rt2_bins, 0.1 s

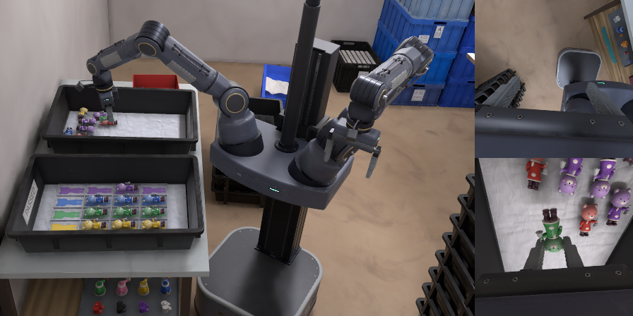R 173 -657 93, -9 10 -99, -68 -73 -1, 30. L 300 300 376, 0 0 -100, 0 -100 0, 110. Base. Camera 1458 531 1184, -73 -35 -59, -50 86 9

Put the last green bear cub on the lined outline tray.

0 147 136 136 128 125 161 203 128 128 128 128 128 128 0 128 128 128
